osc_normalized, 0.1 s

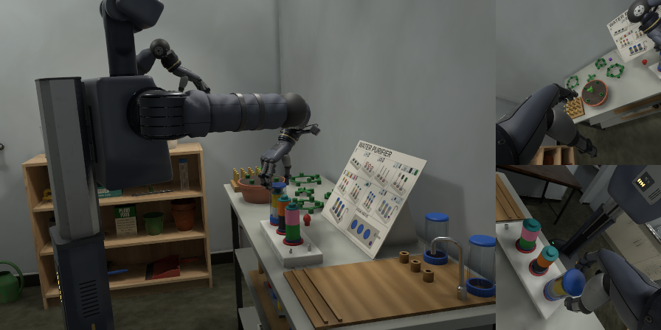R 497 -29 166, -1 0 -100, -100 -9 1, 60, tips 15 9 124, 23 84 126, 6 84 126, -10 40 66, -21 39 60. L 403 378 427, 0 0 -100, -98 18 0, 96, tips 15 12 123, 21 -106 124, 4 -106 125, -13 -107 122, -28 -104 102. Base. Camera -261 -1140 502, 50 85 -20, 86 -51 -5

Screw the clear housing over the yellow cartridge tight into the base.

[0.000, -0.001, -0.010, 0.000, 0.000, 0.000, -0.16, 0.005, 0.020, 0.000, 0.000, -0.020, 0.000, 0.000, -0.021, 0.000, 0.000, 0.000, 0.000, 0.000, 0.000, 0.000, 0.000, 0.000, 0.000, 0.000, 0.000, 0.000, -1.00, 0.000, 0.000, 0.000, 0.000, 0.000, 0.000, 0.000, 0.000, 0.000, 0.000, 0.000, 0.000, 0.000, 0.000, 0.000, 0.000, 0.000, 0.000]
